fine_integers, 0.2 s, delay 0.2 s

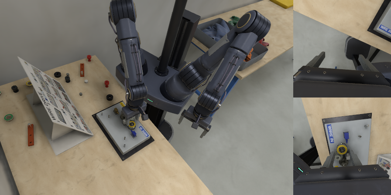R 358 69 944, 0 0 -100, 94 -33 0, 48. L 241 331 994, 0 0 -100, 0 -100 0, 110. Base. Camera 835 332 1791, -59 -26 -77, -56 82 15
35806,6880,94448,-25628,-18165,-92,4792,24053,33062,99415,31414,0,-34,11000,0,0,0

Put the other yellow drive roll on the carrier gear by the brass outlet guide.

35447,742,97268,-26181,-17176,-165,5792,24062,33045,99424,31418,0,-26,11000,5,5,6
